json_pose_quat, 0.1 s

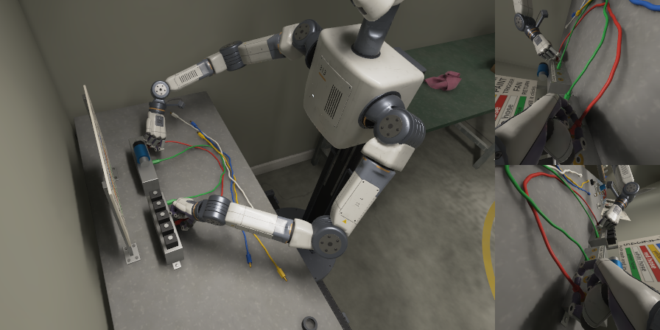R 624 -328 37, 51 2 -86, -4 100 0, 2, tips 18 34 106, 25 57 107, 6 45 62, -10 43 55, -22 42 51. L 617 37 36, 52 3 -85, -7 100 0, 2, tips 19 -34 106, 18 -58 107, 7 -45 63, -10 -43 56, -22 -42 51. Base. Camera 716 612 1026, -32 -56 -76, -91 40 9
{"right": {"position": [0.624, -0.328, 0.037], "rotation": [0.265, -0.020, 0.964, 0.005], "gripper": 0.002, "thumb": [0.018, 0.034, 0.106], "index": [0.025, 0.057, 0.107], "middle": [0.006, 0.045, 0.062], "ring": [-0.010, 0.043, 0.055], "little": [-0.022, 0.042, 0.051]}, "left": {"position": [0.617, 0.037, 0.036], "rotation": [0.273, -0.032, 0.962, 0.008], "gripper": 0.002, "thumb": [0.019, -0.034, 0.106], "index": [0.018, -0.058, 0.107], "middle": [0.007, -0.045, 0.063], "ring": [-0.010, -0.043, 0.056], "little": [-0.022, -0.042, 0.051]}, "base": [0.000, 0.000, 0.000]}

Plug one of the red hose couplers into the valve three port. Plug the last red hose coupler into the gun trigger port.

{"right": {"position": [0.624, -0.326, 0.037], "rotation": [0.264, -0.021, 0.964, 0.006], "gripper": 0.000, "thumb": [0.017, 0.034, 0.106], "index": [0.020, 0.057, 0.107], "middle": [0.006, 0.044, 0.063], "little": [-0.022, 0.042, 0.052]}, "left": {"position": [0.619, 0.038, 0.036], "gripper": 0.000, "thumb": [0.019, -0.035, 0.106], "index": [0.018, -0.057, 0.107], "little": [-0.022, -0.042, 0.050]}}
